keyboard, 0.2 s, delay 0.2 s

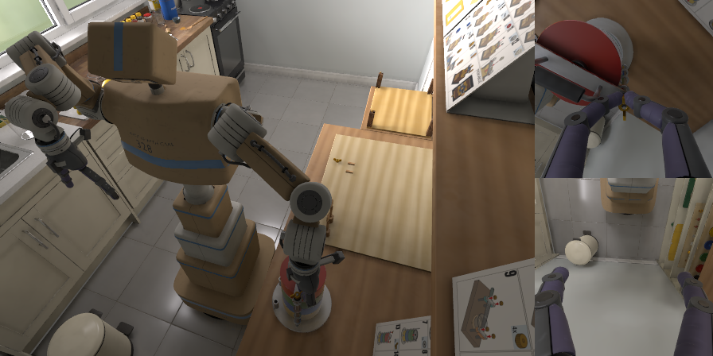R -498 564 502, 0 100 0, 95 0 -32, 126, tips 0 -74 146, 0 74 147. L 34 709 277, 0 100 0, 32 0 -95, 0, tips 0 7 145, 0 -7 146. Base. Camera 957, -5 74 67, 100 7 0

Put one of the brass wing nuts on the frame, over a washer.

L> z8 thumb 0 2 0 index 0 -4 0
